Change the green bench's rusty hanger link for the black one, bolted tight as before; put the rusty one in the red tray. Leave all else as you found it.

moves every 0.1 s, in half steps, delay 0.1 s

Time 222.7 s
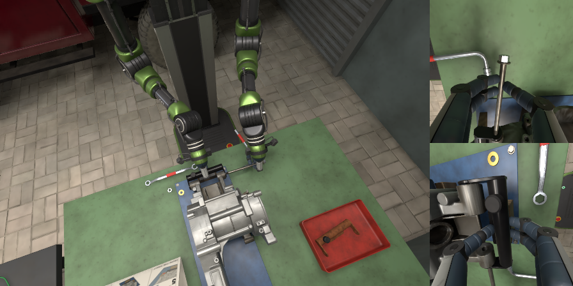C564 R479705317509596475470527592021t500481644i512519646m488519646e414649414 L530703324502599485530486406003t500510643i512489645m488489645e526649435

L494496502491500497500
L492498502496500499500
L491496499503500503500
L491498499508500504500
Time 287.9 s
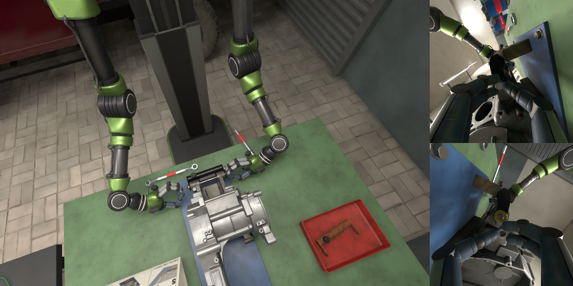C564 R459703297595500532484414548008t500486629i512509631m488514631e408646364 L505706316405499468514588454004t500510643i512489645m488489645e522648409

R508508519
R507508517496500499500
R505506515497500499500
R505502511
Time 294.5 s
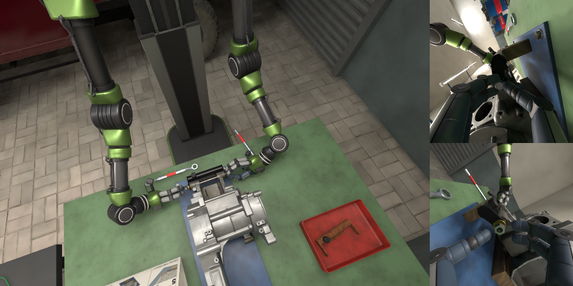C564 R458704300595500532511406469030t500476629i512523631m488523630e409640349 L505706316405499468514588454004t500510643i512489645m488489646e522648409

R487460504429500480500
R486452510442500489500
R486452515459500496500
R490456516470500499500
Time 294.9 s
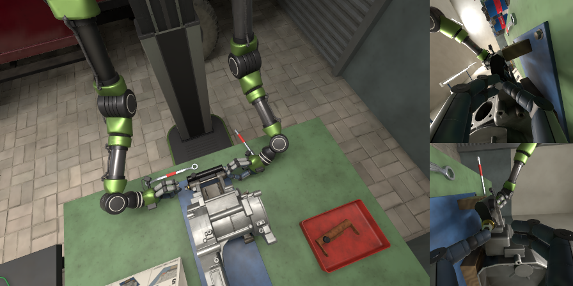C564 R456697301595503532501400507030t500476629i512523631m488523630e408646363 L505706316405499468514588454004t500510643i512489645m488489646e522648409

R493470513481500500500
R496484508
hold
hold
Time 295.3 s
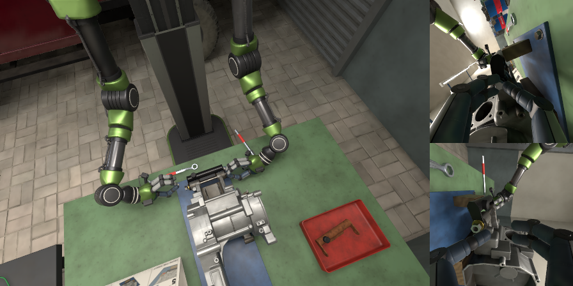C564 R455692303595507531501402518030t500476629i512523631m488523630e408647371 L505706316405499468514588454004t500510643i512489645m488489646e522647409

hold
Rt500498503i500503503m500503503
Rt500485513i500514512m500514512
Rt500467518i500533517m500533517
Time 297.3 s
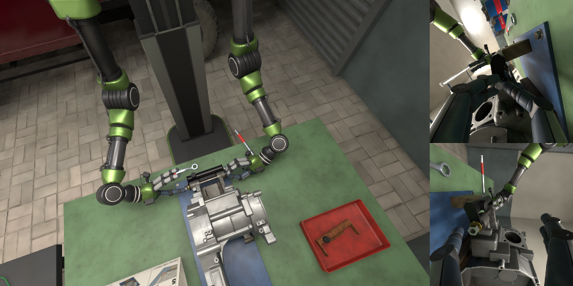C564 R457692303595507531501402518126t500425646i512574647m488574647e408648372 L505706316405499468514588454004t500510644i512489645m488489646e522648409

R513488507
R502486508
R498486513
R496484516
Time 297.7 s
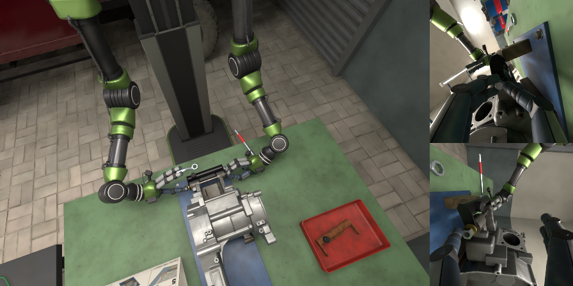C564 R459690304595507531501402518126t500423645i512574647m488574647e409648374 L505706316405499468514588454004t500510644i512489645m488489645e522648409

R496484516
R497482511t500504502
R499480509t500506502
R499480504
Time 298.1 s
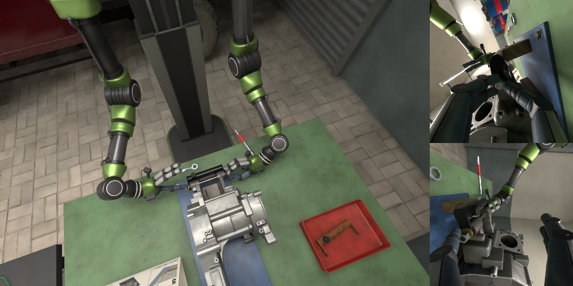C564 R458688307595507531501402518126t500421644i512574647m488574647e409648377 L505706316405499468514588454004t500510644i512489645m488489645e522648409

R502480499t500508503
R504480492t500507503
R505482488
R505486484
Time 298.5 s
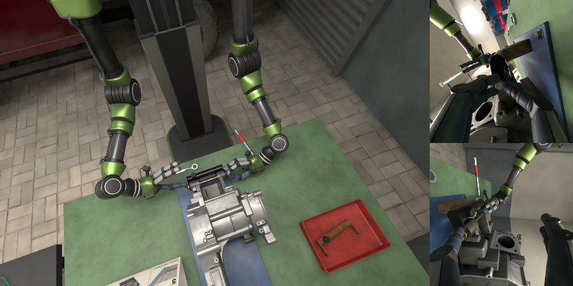C564 R459685307595507532501401517126t500427646i512574647m488574647e409648377 L505705316405499468514588454004t500510644i512489645m488489645e522647408

R507490481
R507498481t500498499
R505502484t500496499
R504506486t500494498
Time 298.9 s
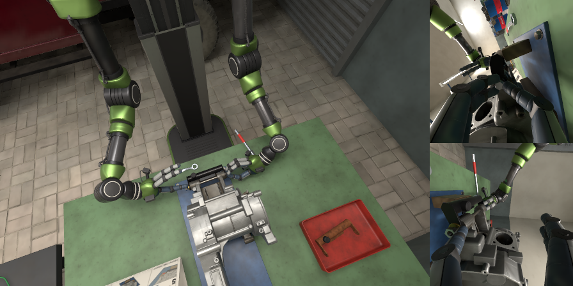C564 R460683304595507532501402517126t500432648i512574647m488574647e409648375 L505706316405499468514588454004t500510643i512489645m488489646e522647408

R505510488t500492497
R504516492t500491496
R503520495t500489496
R503522501t500487495
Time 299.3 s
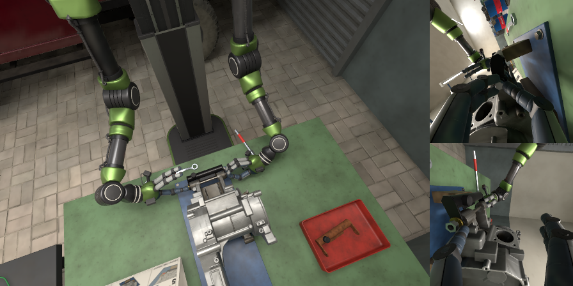C564 R460685301595506531500402519124t500433649i512574647m488574647e409648372 L505706316405499468514588454004t500510643i512489645m488489646e522647408

R500522506t500486494
R496520514t500488494
R493516519
R494512521
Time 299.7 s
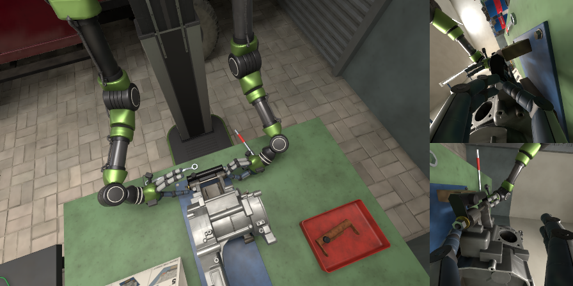C564 R461688301595506531500402519126t500419643i512574647m488574647e409648372 L505706315405499468514588454004t500510643i512489645m488489646e522648409

R493506519t500501500
R495502518t500503502
R495498518t500505503
R495494518t500506503
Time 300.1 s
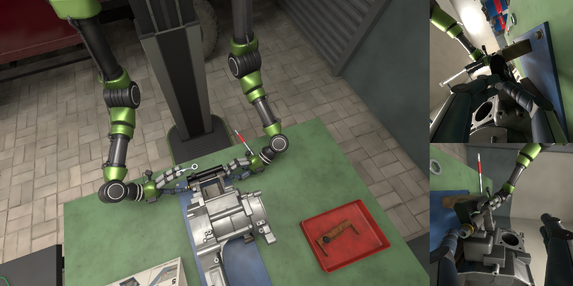C564 R460689304595507531501402518126t500418642i512574647m488574647e409648374 L505706316405499468514588454004t500510644i512489645m488489646e522648409

R495488516t500507503
R496484514t500507503
R499480509t500507503
R501480504t500507503
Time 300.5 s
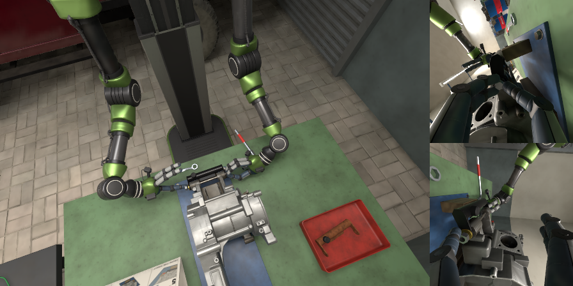C564 R459688307595507531501402518126t500421644i512574647m488574647e409648377 L505706316405499468514588454004t500510644i512489645m488489646e522648409

R501480497t500507503
R504480492t500507503
R505482488
R505486484
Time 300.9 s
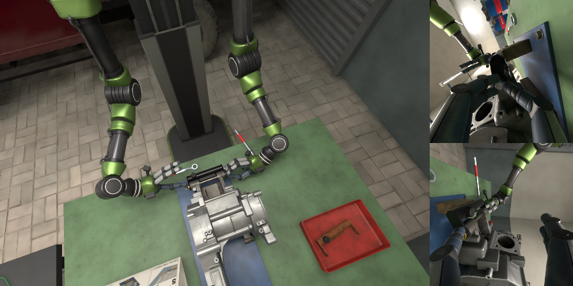C564 R459685307595507532501401517126t500428647i512574647m488574647e409648378 L505706316405499468514588454004t500510644i512489645m488489645e522647408

R507490481
R507498481t500497499
R507502483t500496499
R506506486t500494498
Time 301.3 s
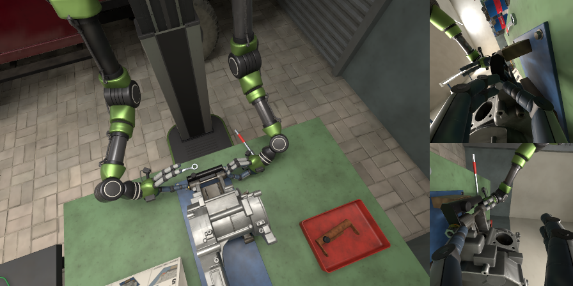C564 R460684304595507532501402517126t500431648i512574647m488574647e409648375 L505706316405499468514588454004t500510643i512489645m488489646e522647408

R505510488t500493498
R503514491t500491497
R505520494t500489495
R504522499t500487494
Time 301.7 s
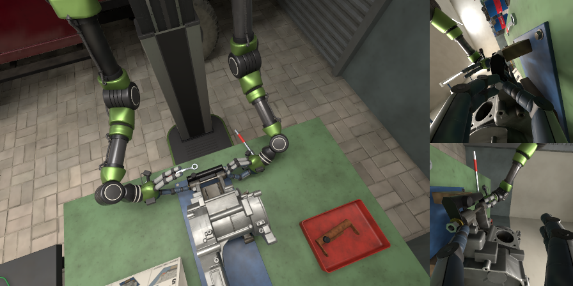C564 R460684302595507531501402518124t500434650i512574647m488574647e409648373 L505706316405499468514588454004t500510643i512489645m488489646e522647408

R502524506t500485493
R498520513t500487494
R495516518t500490495
R494510521
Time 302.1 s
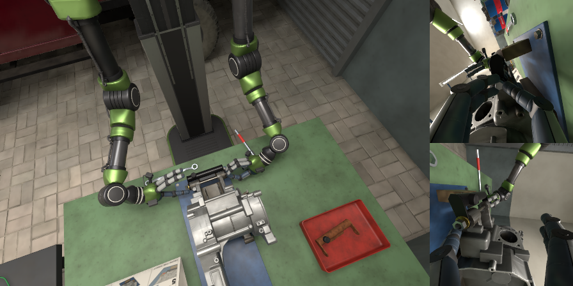C564 R461688302595507531500402519126t500419643i512574647m488574647e409648372 L505706315405499468514588454004t500510643i512489646m488489646e522648409

R494506521t500500499
R493502519t500503501
R493498519t500505503
R495494516t500506504
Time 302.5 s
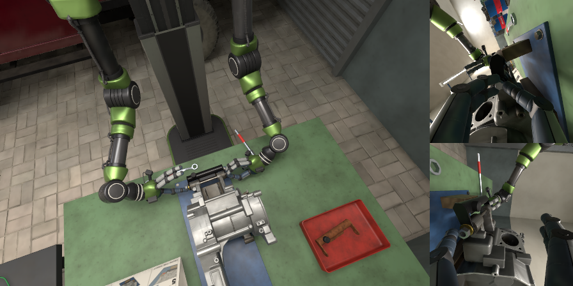C564 R460689305595507531501402518126t500418642i512574647m488574647e409648374 L505706316405499468514588454004t500510643i512489645m488489646e522648409

R496488516t500507504
R498484513t500507504
R499482509t500508504
R501480504t500508503
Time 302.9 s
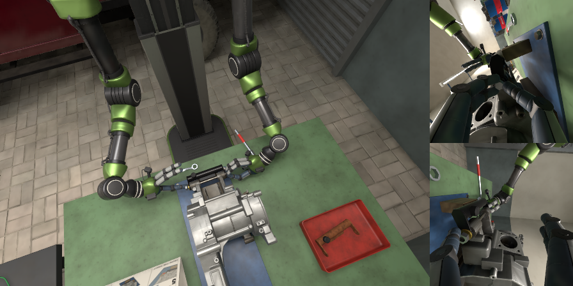C564 R459688307595507531501402518126t500421644i512574647m488574647e409648377 L505706316405499468514588454004t500510644i512489645m488489646e522648409

R501480497t500508503
R504480492t500507502
R505482488
R505486484
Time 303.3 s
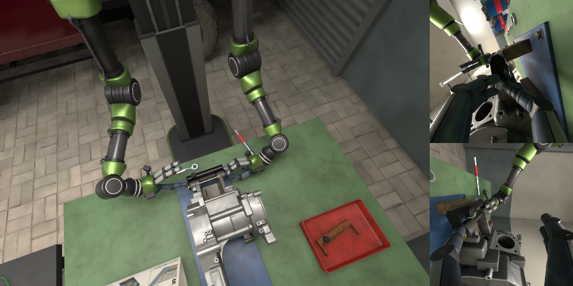C564 R459685307595507532501401517126t500429647i512574647m488574647e409648378 L505706316405499468514588454004t500510643i512489645m488489646e522647408

R507490481t500499500
R507496481
R507502483t500496499
R506506486t500495498
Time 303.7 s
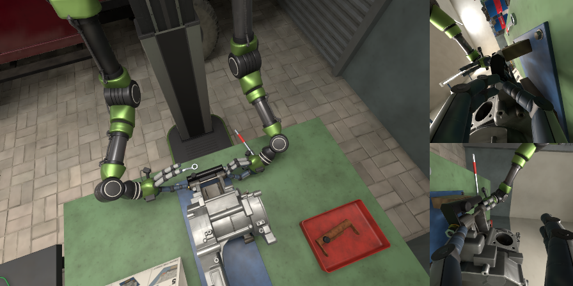C564 R460683304595507531501402517126t500431648i512574647m488574647e409648375 L505706316405499468514588454004t500510643i512489645m488489646e522647408

R507510487t500493497
R506516492t500492497
R506518494t500489496
Rt500487495
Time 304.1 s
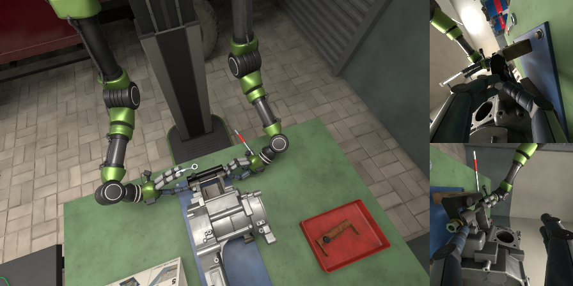C564 R461684302595507531501402518124t500434649i512574647m488574647e409648373 L505706316405499468514588454004t500510643i512489645m488489645e522647408

R503512503t500485494
Rt500487494
Rt500490495
R498502507
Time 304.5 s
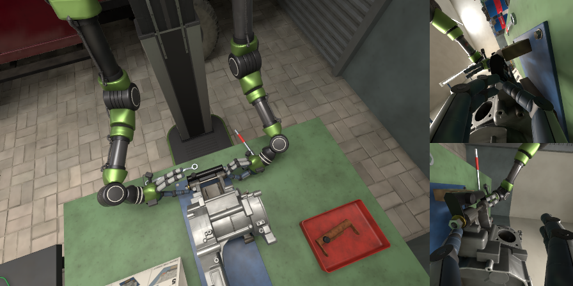C564 R461686301595507531501402519126t500422644i512574647m488574647e409648372 L505706315405499468514588454004t500510643i512489645m488489646e522648409

Rt500497498
R497504505t500500499
R498508507t500502501
R497512509t500504502
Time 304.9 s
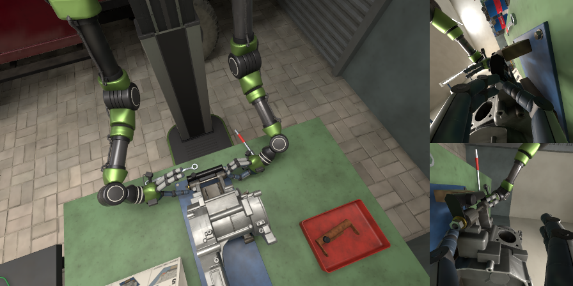C564 R461687301595506531500402519126t500418642i512574647m488574647e409648372 L505706316405499468514588454004t500510643i512489645m488489646e522648409

R495514512t500504503
R495512516t500505503
R495510518t500506503
R496504520t500507503
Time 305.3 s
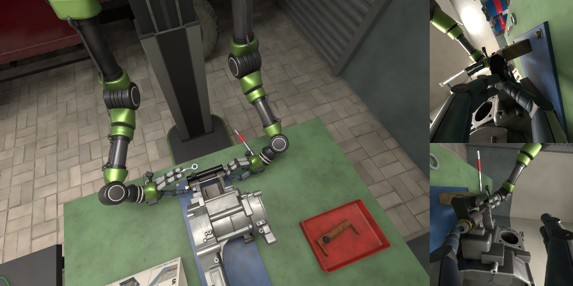C564 R461689303595507531501402519126t500420643i512574647m488574647e409648373 L505706315405499468514588454004t500510643i512489645m488489646e522648409

R496500522t500507503
R494494523t500507503
R496490520t500508504
R496484516t500509504
